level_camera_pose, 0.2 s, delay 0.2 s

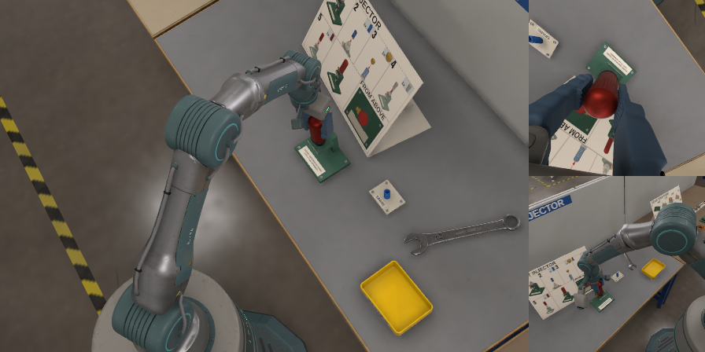R -121 1511 823, 0 100 0, -84 0 54, 38. Base. Camera 1680, -14 90 41, 99 16 0
R470878456500600500416500554038 B500500500

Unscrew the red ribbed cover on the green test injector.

R469878452500600500405500469000
